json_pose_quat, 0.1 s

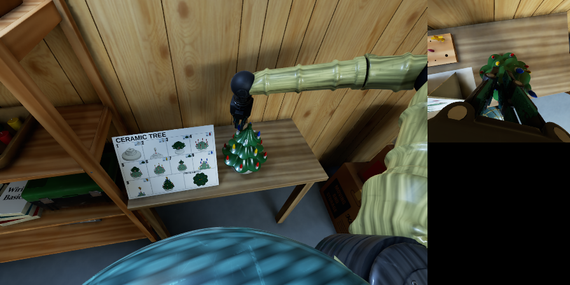R 672 -334 261, 20 -14 -97, -58 -82 0, 11. Base. Head -19 49. Camera 124 -26 845, 62 -21 -76, -32 -95 0
{"arm": {"position": [0.672, -0.334, 0.261], "rotation": [0.037, 0.946, -0.301, 0.117], "gripper": 0.011}, "base": [0.000, 0.000, 0.000], "head": [-0.328, 0.861]}

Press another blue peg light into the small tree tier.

{"arm": {"position": [0.673, -0.334, 0.266], "gripper": 0.000}, "head": [-0.325, 0.860]}
